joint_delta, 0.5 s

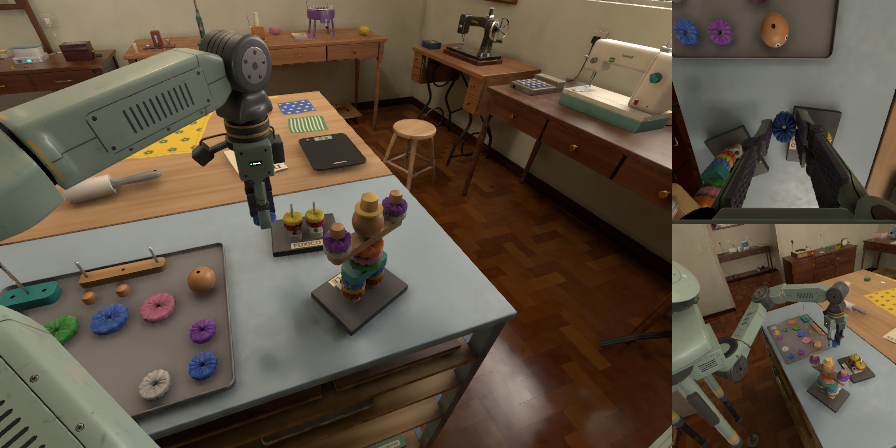R joints -37 115 79 97 64 98 -144, 686 -140 990, 0 0 -100, 98 -18 0, 29. Torso joints 599. Base. Camera 231 -40 1339, 67 -37 -64, -48 -88 0

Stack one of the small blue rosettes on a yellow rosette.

R714498587335526486474497 B500500500
